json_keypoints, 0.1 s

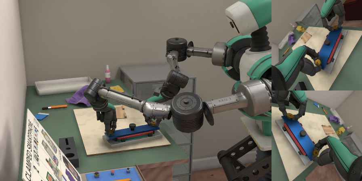R 435 -70 63, -3 -1 -100, 77 -63 -1, 18, tips 16 31 124, 24 63 125, 7 64 125, -10 43 56, -22 42 51. L 604 15 63, -3 -1 -100, 16 99 -1, 18, tips 14 -30 124, 24 -62 126, 6 -63 125, -10 -42 56, -22 -42 51. Base. Camera 467 1238 599, 3 -96 -29, -100 -3 0
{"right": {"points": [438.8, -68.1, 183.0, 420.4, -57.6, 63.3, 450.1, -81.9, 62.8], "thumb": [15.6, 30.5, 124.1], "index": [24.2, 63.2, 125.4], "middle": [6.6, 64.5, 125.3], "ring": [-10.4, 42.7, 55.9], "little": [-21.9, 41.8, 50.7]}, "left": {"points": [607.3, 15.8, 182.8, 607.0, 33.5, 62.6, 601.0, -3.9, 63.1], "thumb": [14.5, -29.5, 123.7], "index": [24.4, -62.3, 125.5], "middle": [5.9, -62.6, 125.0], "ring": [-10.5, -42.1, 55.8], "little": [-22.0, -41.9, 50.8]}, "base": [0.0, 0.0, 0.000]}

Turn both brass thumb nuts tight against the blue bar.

{"right": {"points": [438.4, -70.0, 183.6, 424.4, -64.0, 63.9, 443.8, -78.3, 63.4], "thumb": [15.6, 36.5, 123.0], "index": [23.2, 60.2, 124.4], "middle": [6.6, 61.5, 124.3], "ring": [-10.5, 42.4, 56.0], "little": [-21.4, 41.5, 51.1]}, "left": {"points": [607.7, 15.8, 183.1, 605.9, 26.3, 63.0, 603.0, 3.2, 63.3], "thumb": [14.5, -35.5, 122.7], "index": [23.4, -59.3, 124.5], "middle": [5.9, -59.6, 124.0], "ring": [-10.7, -42.3, 55.7], "little": [-21.2, -41.1, 51.2]}, "base": [0.0, -0.1, 0.000]}
